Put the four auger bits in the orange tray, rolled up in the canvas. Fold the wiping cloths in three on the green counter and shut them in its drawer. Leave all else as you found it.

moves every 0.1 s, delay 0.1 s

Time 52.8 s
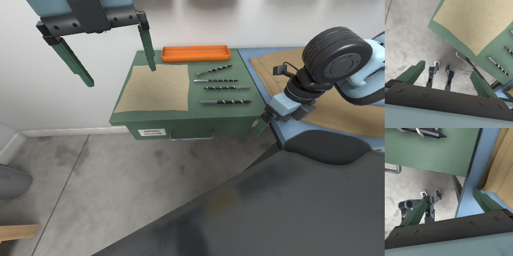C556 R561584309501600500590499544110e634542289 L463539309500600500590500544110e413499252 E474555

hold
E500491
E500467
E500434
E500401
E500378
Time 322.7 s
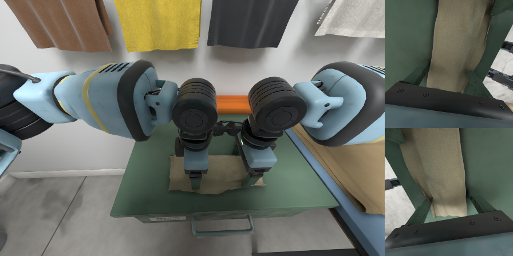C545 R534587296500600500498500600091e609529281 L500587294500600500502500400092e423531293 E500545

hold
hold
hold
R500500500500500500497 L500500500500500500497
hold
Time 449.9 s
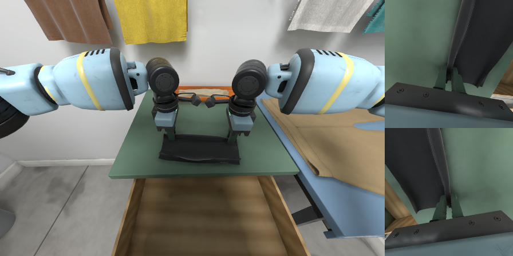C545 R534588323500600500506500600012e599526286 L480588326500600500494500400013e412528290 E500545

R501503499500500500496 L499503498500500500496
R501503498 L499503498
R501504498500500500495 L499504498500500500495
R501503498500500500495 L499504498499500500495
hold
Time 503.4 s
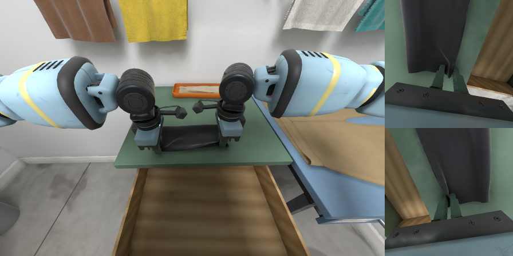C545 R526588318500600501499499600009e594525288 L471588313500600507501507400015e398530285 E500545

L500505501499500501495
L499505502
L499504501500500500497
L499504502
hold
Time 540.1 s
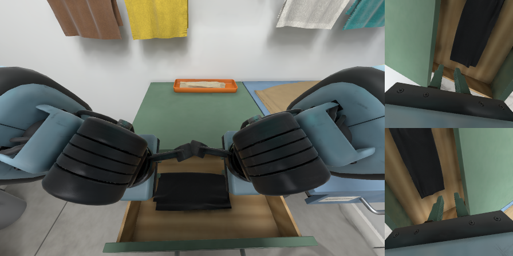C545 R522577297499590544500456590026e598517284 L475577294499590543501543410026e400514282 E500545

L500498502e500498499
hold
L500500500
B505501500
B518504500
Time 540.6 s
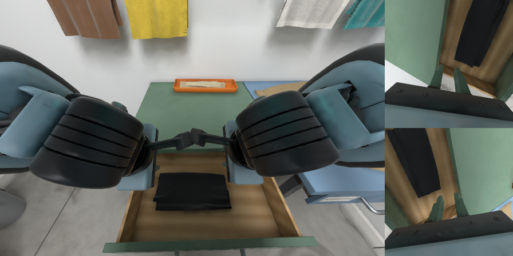C545 R522575298499590544499456590026e598517284 L475576294499590544501544410026e400514281 E500545

B533507501
B542508501
B542508501
B532506500
B515503500
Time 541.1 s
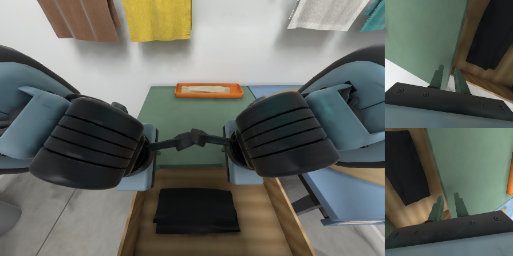C545 R522575298499590543499457590026e598517283 L475576294499590544501544410026e400514281 E500545

R500498497501500500500
hold
hold
hold
hold
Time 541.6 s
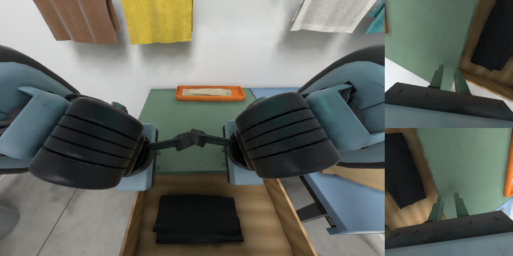C545 R522575298499590544499456590026e597517284 L475576294499590544501544410026e400514281 E500545

hold
R497492509505500500500 L496492509505500500500
R494485519510500500503 L492485520510500500503
R493482523512500500500 L490482525513500500500
R494482524513500500500 L490483524513500500500
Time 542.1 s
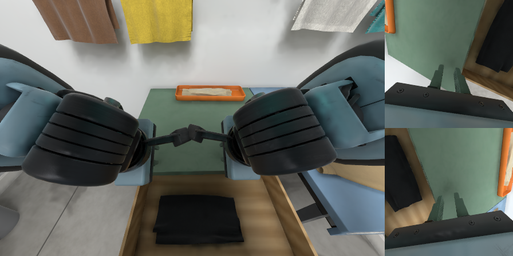C545 R521571303499585552499448585029e596515284 L473572300499585552501552415029e397513279 E500545

R494482524513500500500 L491483524513500500500
R493483523513500500500 L491483524513500500500
R492483523513500501500 L490484524513500500500e490497492
R493484524512500501503 L490485524512500500503
R493485523512500500500e492492500 L491485524512500500500
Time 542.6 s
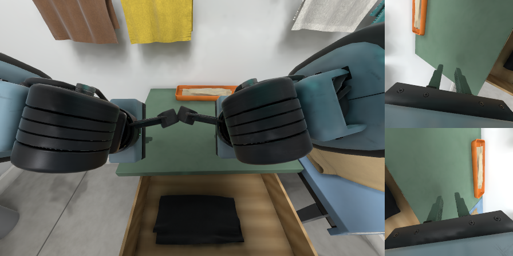C545 R518563314499572569499431572029e593512284 L468564311499572569501569428029e392512276 E500545

R493486523513500500500 L491485524513500500500
R492486523513500500500 L491486524513500500500
R492486524512500501500 L491487525513500500500
R492487524513500501500 L491488525513501500500
R492487524514500500500 L490488525514500500500
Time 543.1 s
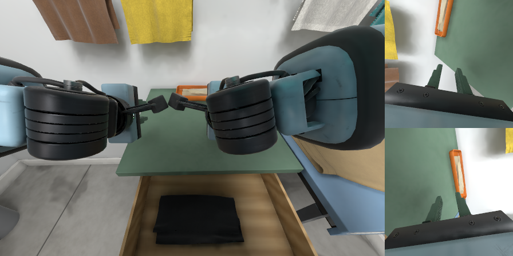C545 R514555327499555584500416555032e589510285 L463556325499554584500584446032e388514273 E500545

R491488524514500500500 L490488524514500500500e493504496
R491488524514500501500 L491488524514500500500
R491489524514500501500 L490488525514500500500
R491489524514500500500e487501504 L490490526514500500500
R491489524514500500500e487502504 L490490526514500500500
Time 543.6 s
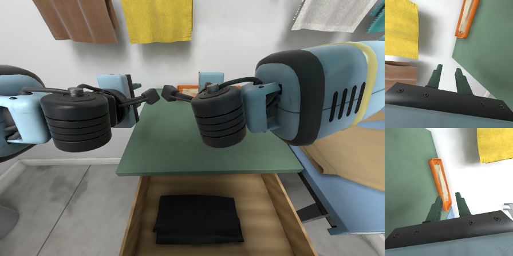C545 R510548341499531595500405531032e583512288 L457550338499531595500595469032e384517272 E500545

R491489524514500501500e488503504 L490490526514500499500
R491491524514500501500 L490490526514500499500
R491490524514500500500 L491490525514500500500
R491490524514500500500 L492491524514500500500e501511504
R492491524514500501500 L492491524515500500500e503509505
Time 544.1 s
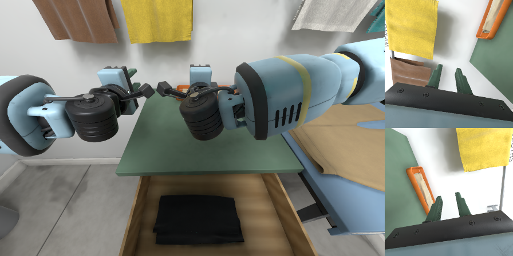C545 R505542354500506600500400506032e576514290 L452544352499506600500600494032e382523272 E500545

R493492524514500501500 L492492523515500500500
R493492523514500500500 L493493522514500500500
R493492523513500500500 L494493521512500500500
R493492523512500500500 L494492521511500500500
R494493523511500500500e485509503 L494493520511500500500
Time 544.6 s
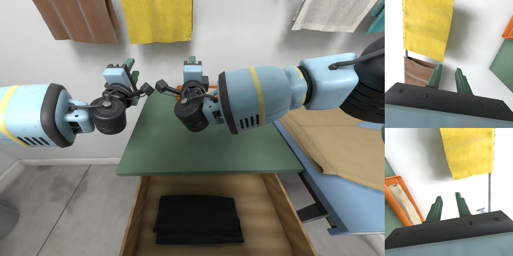C545 R501538368500478598500402478032e566521293 L448540366499478598500598522032e384530276 E500545

R494493523511499501500e483509503 L495494520511500500500
R494494522510499501500 L495494519511500500500
R495494522510500500500 L495494519510500500500e510506508
R495494523511501500500 L495494518510500500500e512505509
R495495522511500501500 L496495518511500500500
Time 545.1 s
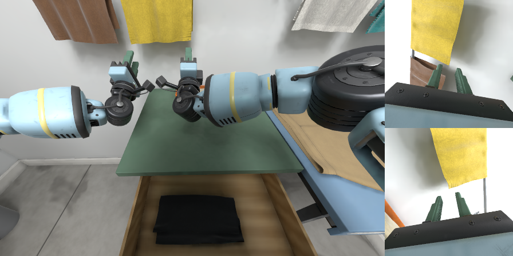C545 R498534381500459591500409459032e556528294 L445536376500459591499591541032e389534280 E500545

R495495522510500501500 L496496518511500499500
R496495520509500500500 L497496516510500499500
R497497512506500500500 L498497509506500500500
hold
hold
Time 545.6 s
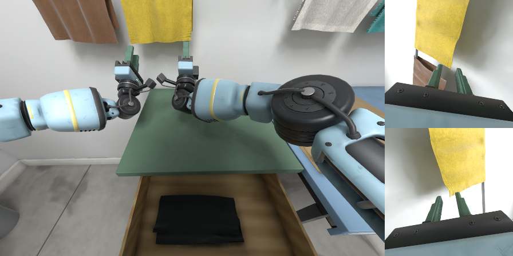C545 R496531390500445584500416445032e548535294 L443535383500446584500584554032e395538284 E500545

hold
hold
hold
R502497505 L500497510
R503494510 L499494519
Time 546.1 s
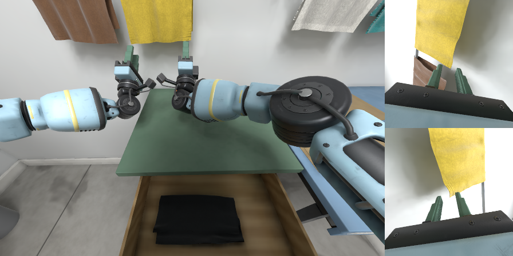C545 R496531390500445584500416445032e548535294 L443534384500446584500584554032e395538284 E500545

R503492512 L499493521
R502492510 L499494518e513497507
R501492508 L499493514
R501492506500500499500 L500492510
R500493504 L500493507
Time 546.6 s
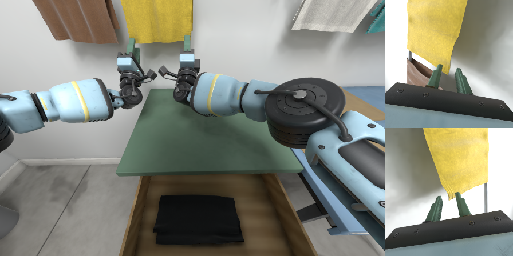C545 R497527395500445584500416445032e545536294 L443530393500445584500584555032e401538287 E500545

R500493503 L500493504
R499494503 L500493503
R500493502 L500493502
R500493501 L500494501
R500494501 L500494501
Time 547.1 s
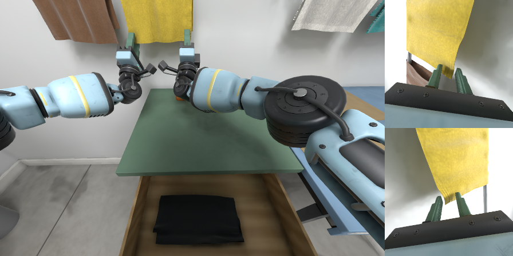C545 R497523397499445584500416445032e545534294 L443526395500446584500584554032e402536287 E500545

R500496501 L500496500
L500498500
hold
hold
hold
R500500500500500500490 L500500500500500500490
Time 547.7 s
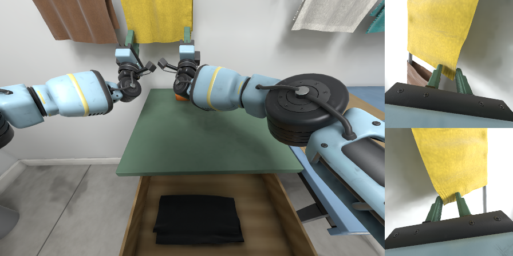C545 R497522397499445584500416445032e545534294 L443525396500446584500584554032e402536287 E500545

hold
R500500500500500500497
L500500500500500500497
hold
hold
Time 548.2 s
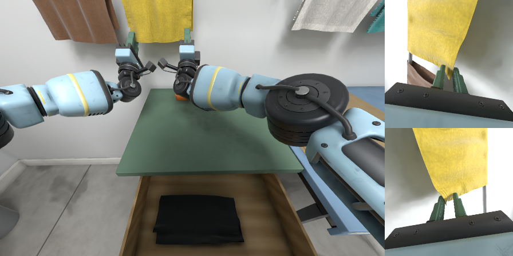C545 R497522397499445584500416445021e545534294 L443525396500446584500584554019e402536287 E500545

R500500500500500500490 L500500500500500500490
L500500500500500500490
hold
hold
R500500500500500500489 L500500500500500500492
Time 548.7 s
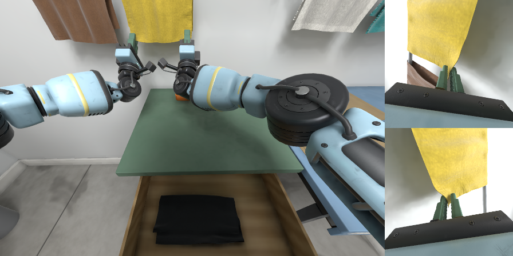C545 R497522397499445584500416445011e545534294 L443525396500446584500584554008e402536287 E500545

hold
hold
hold
hold
hold
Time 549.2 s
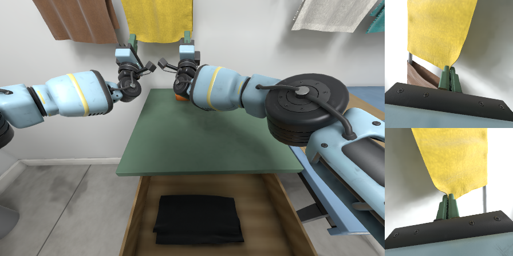C545 R497522397499445584500416445002e545534294 L443525396500446584500584554002e402536287 E500545

hold
hold
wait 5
R500497494e505490499 L500496494
R501494488 L500492487
R501491484 L499489483501500500500
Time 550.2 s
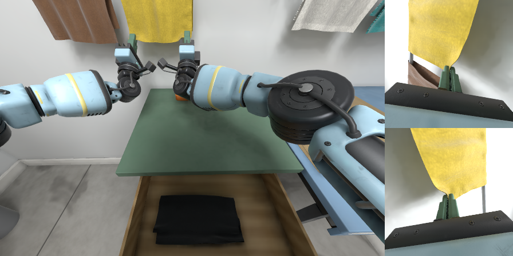C545 R497521395499445584500416445002e547531294 L443524393500446584500584554002e400535286 E500545

R501491483 L499490482
R501490482501499500500 L500489482501500500500e488492493
R501489481 L500488480e488489492
R501489480 L500488479501500500500
R501488479501500501500 L500486478
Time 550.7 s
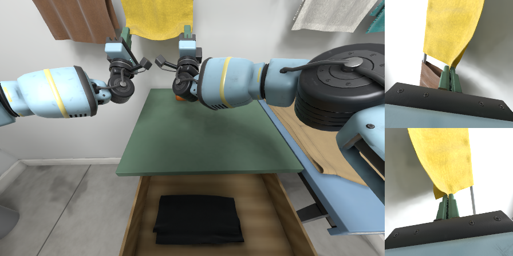C545 R497515385499445583500417445002e555523293 L443518383499444583500583556002e392530282 E500545

R501488478e512484496 L500487477501500500500
R501486475501500500500e510482496 L500484475
R501484473e511481495 L500483473
R501483471e512481494 L500481471501500500500
R501483470501500500500e512483494 L500482470
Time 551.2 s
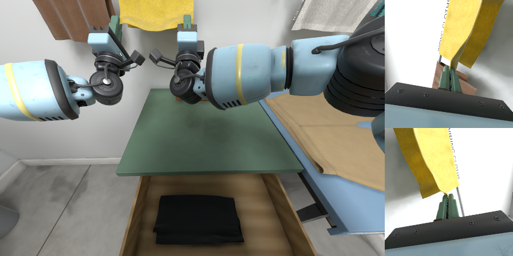C545 R498508371499444583501417444002e561513291 L443509369499444583500583556002e385526275 E500545

R500484470e511485494 L500483470501500500500
R501484470e513491496 L500482469
R501485470501500500500e512496498 L500484470501500500500
R502486472 L500485471
R502488473e510496497 L501487472e491492489
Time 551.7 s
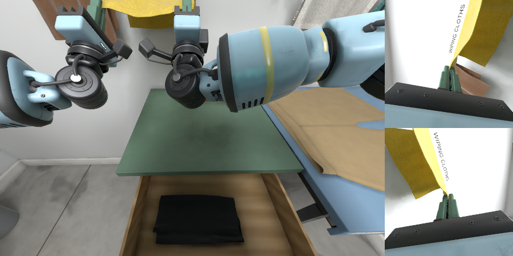C545 R498500355499443582501418443002e568508289 L443501353499443582500582557002e378522268 E500545

R502489473e511501499 L501488473e492492489
R502489473e510505501 L501489473
R503489473e510506501 L501490473e492501491
R503490474e509507502 L501490474e492506492
R503492475e507507502 L501492475
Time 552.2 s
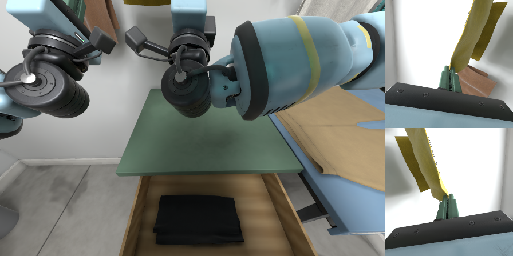C545 R499494340499443582501418443002e574510289 L444494338499443582500582557002e374520263 E500545

R502493476e504504501 L502493475
R503495477e503504501 L502494476e495503495
R503495478e503507502 L502495478e494508497
R503495479 L502496479
R503497479 L502497479
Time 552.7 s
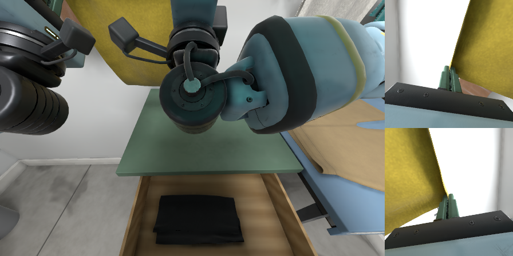C545 R500491328499443582501418443002e576512289 L445492326499443582500582557002e371522260 E500545

R504497479e499504501 L503497479
R504498481e500509503 L502498481
R503499490e499507502 L501500489
R501500497
L500500500
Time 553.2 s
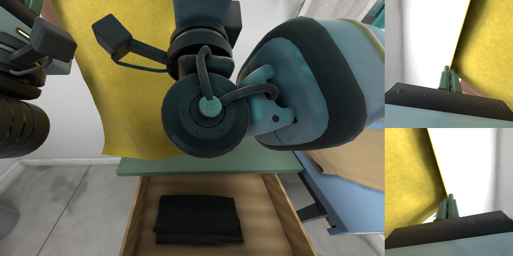C545 R502490320499443582501418443002e576514290 L446491318499443582500582557002e370521259 E500545

hold
hold
hold
hold
hold
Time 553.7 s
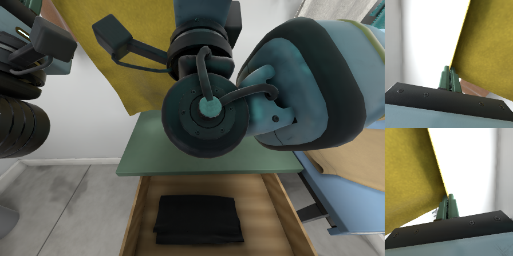C545 R502490320499443582501418443002e576514290 L446491318499443582500582557002e371521259 E500545

hold
hold
hold
hold
hold
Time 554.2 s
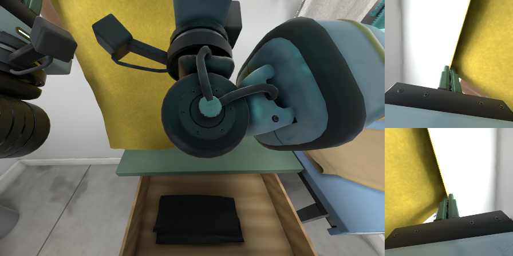C545 R502490320499443582501418443002e576514290 L446491318499443582500582557002e371521259 E500545

hold
hold
hold
hold
hold
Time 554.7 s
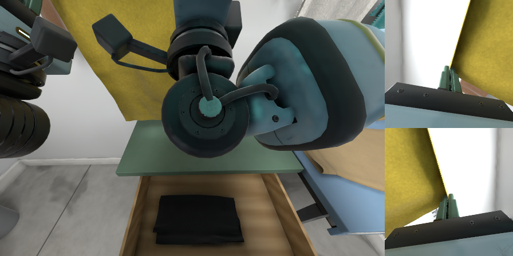C545 R502490320499443582501418443002e576514290 L446491318499443582500582557002e371521259 E500545

hold
hold
hold
hold
hold
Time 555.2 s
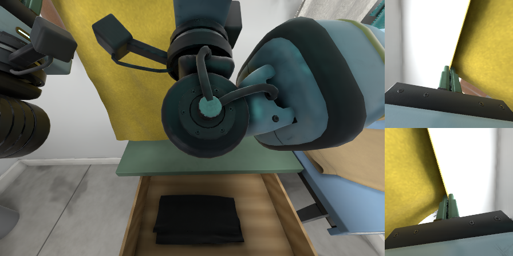C545 R502490320499443582501418443002e576514290 L446491318499443582500582557002e371521259 E500545

hold
hold
hold
hold
hold
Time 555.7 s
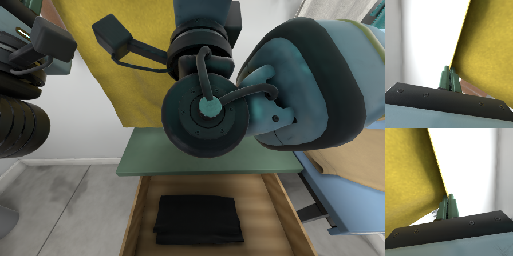C545 R502490320499443582501418443002e576514290 L446491318499443582500582557002e371521259 E500545

hold
hold
hold
hold
hold
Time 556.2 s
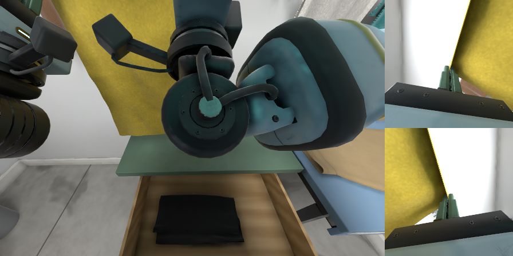C545 R502490320499443582501418443002e576514290 L446491318499443582500582557002e371521259 E500545

hold
hold
hold
hold
hold
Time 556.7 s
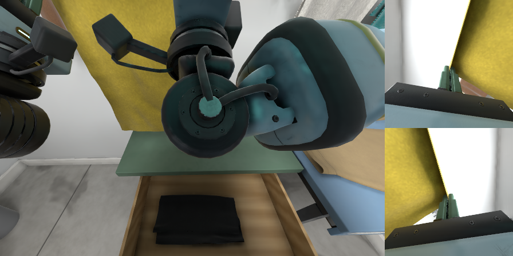C545 R502490320499443582501418443002e576514290 L446491318499443582500582557002e371521259 E500545

hold
hold
hold
hold
hold
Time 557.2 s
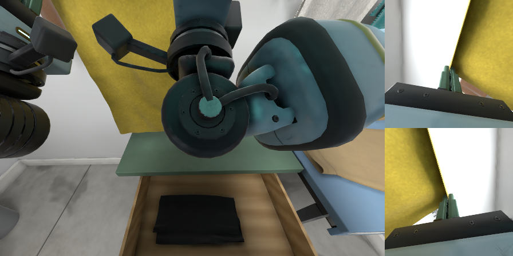C545 R502490320499443582501418443002e576514290 L446491318499443582500582557002e371521259 E500545

hold
R502500506496501500500 L502500506496500501500
R504500512492501500500 L504500512492500501500
R505501514490500500500 L506500514491500500500e506498507
R506501514490500500500 L507500514491500500500e507500509
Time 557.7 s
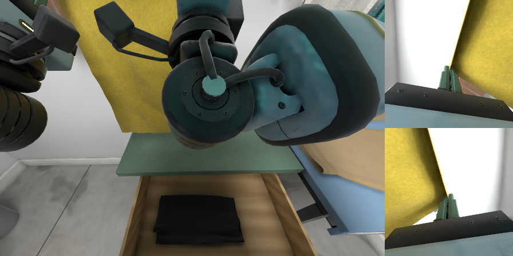C545 R503490324500449586501414449002e577515290 L447491321500449586499586551002e371520259 E500545

R506501515490500500500 L507500515490500500500
R506501515490500499500 L507501514490500500500
R507501514491500499500 L508500514490500500500
R507501514491500500500 L508500514490500500500
R508501515490500500500 L509500514490500500500
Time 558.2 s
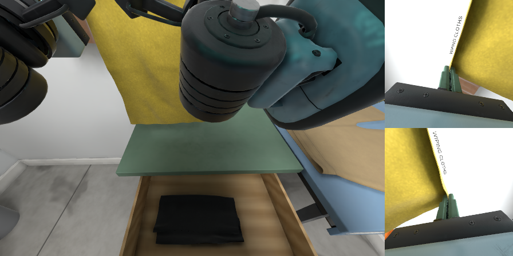C545 R507491332500467594500406467002e582516290 L451491330499467594500594533002e376517264 E500545

R508500515489500500500e508497497 L509501514490500500500e510498510
R509500515489500500500e509496496 L510500515489500500500e512499512
R510500515488500500500 L511501516488500500500e512494510
R512501516488500499500 L512500516488500500500
R513500516488500499500 L513500515488500500500
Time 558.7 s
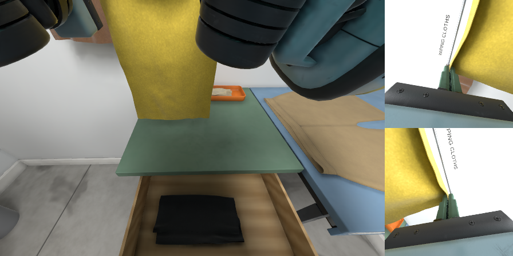C545 R512491340500487599500401487002e586515288 L457491338499487599500599513002e383513269 E500545

R514501516488499500500 L514500516488500500500
R514501516488500500500 L514500516488500500500
R514501516488500500500 L515501515487500500500e519493511
R513500514488500500500 L514501515487500500500e519498513
R512500514487500500500 L512501514488500500500e519498512
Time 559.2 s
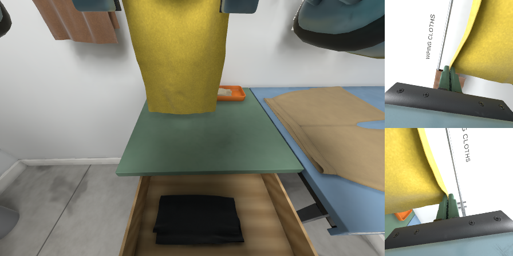C545 R519491348500507600500400507002e589514287 L464491346499508600500600492002e391509274 E500545

R511500513487500499500 L511501513488500500500
R509501512489500499500 L510501512489500500500
R508502511490500500500 L508501511490500500500
R508502511490500500500 L507502511490500500500
R507502510490499500500 L507502510490500500500
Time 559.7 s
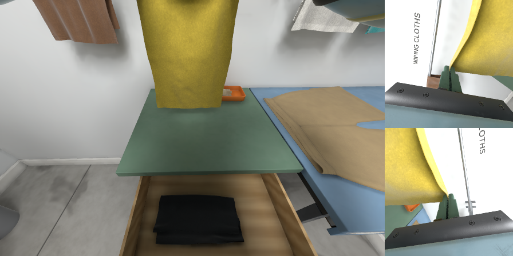C545 R524492355500528596500404528002e589513286 L469492353499528596500596472002e401507279 E500545

R507503509490499500500 L508503509491501500500
R507504509490500500500 L507503509491500500500
R506504509490500500500 L506503509490500500500
R505504508490500499500 L506503508490500500500
R505505507491500499500 L505504508490500500500
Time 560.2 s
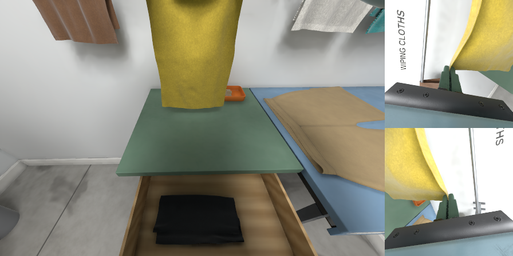C545 R528494360499546589500411546002e587511286 L472494358499545589500589455002e409504281 E500545

R503504506491500500500 L504504507491500500500
R502503504 L503503504495500500500
R501501501498500500500
hold
hold
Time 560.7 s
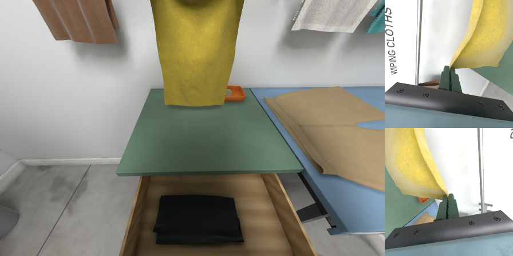C545 R530495362499554584500416554002e584510287 L474495360499554584500584446002e415503283 E500545

hold
L499500500499500500500
hold
hold
hold
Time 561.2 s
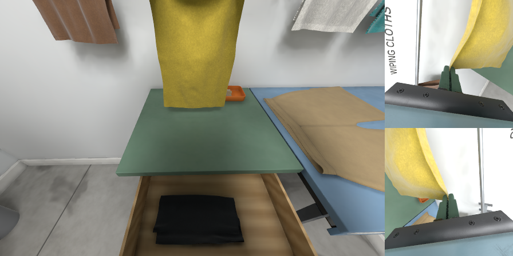C545 R530495362499554584500416554002e584510287 L474495360499554584500584446002e415503283 E500545

hold
hold
hold
hold
hold
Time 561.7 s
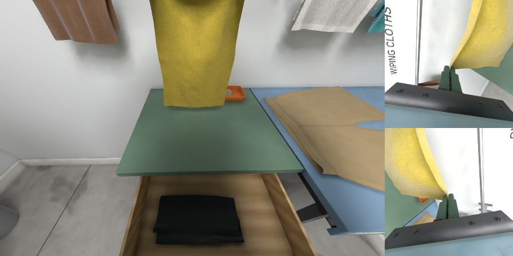C545 R530495362499554584500416554002e584510287 L474495360499554584500584446002e415503283 E500545

hold
hold
hold
hold
hold
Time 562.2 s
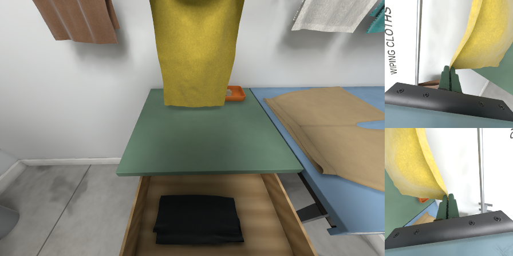C545 R530495362499554584500416554002e584510287 L474495360499554584500584446002e415503283 E500545

hold
hold
hold
R500503500499500500500 L500504500
R501507501 L499508500499500500500
R501510501498500500500 L498511500498500500500
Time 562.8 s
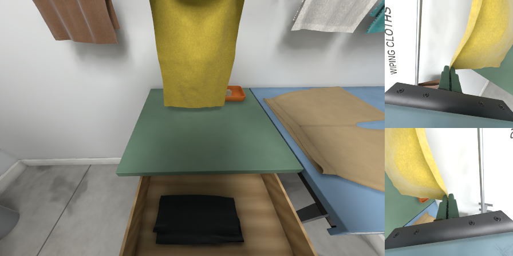C545 R530496362499555584500416555002e585511287 L474496360499554584500584446002e414504283 E500545

R501511500e503502500 L499512500497500500500
R500512500498500500500e503502500 L499513499
R501513499498500499500 L499514498497500500500
R500514496496500499500 L499515495495500500500
R500516491494500500500 L500516491494500500500
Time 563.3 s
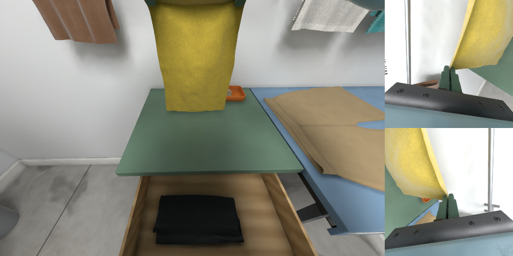C545 R530502362500558582499418558002e586513287 L473503359499558581500581442002e413507284 E500545

R500517485493500500500 L500517485493500500500e493501498
R501518479493500500500 L500518480493500500500
R501519477492500500500 L500519477493500500500
R501519478492500500500 L500520477492500500500
R501519480493500500500 L500519479492500500500
